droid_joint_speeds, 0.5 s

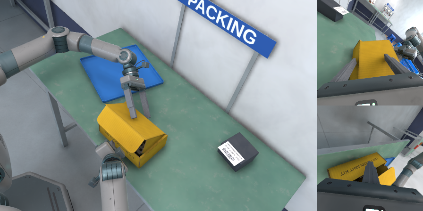R joints 104 61 -106 136 -92 31 61, 494 -99 878, 25 74 -62, -35 67 65, 0. L joints 84 32 -80 87 134 -54 -9, 648 -37 919, -11 -88 -46, -69 -26 67, 110. Torso joints 521. Base. Camera 308 -636 1827, 37 52 -77, 89 -45 12

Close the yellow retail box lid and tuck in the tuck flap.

[0.25, 0.00, 0.12, -0.03, 0.40, 0.16, -0.08, 1.00, 0.00, 0.00, 0.00, 0.00, 0.00, -0.01, 0.00, 0.14, -0.002, 0.000, 0.000, 0.000]
